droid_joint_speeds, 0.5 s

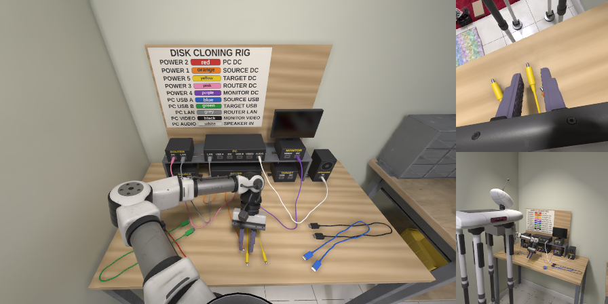R joints -57 87 107 116 -113 -96 122, 524 -6 56, -62 -1 -78, 0 100 -1, 25. Torso joints 668. Base. Camera 255 14 673, 78 13 -61, 16 -99 0

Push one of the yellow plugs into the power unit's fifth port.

[0.00, -0.11, 0.14, -0.06, 0.10, 0.11, -0.03, 0.78, 0.000, 0.000, 0.000, 0.000]
